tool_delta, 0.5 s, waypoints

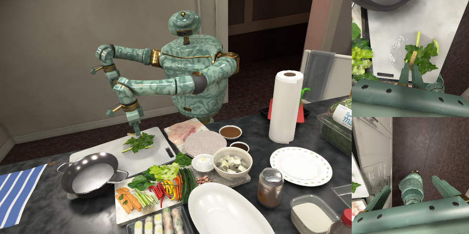R -402 451 1112, 1 100 1, -49 0 87, 110. L -235 512 760, 1 100 1, -30 -1 95, 9. Camera 614, -7 51 85, 99 13 0

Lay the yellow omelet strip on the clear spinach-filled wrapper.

R498501513500501500500 L499500512500500500499
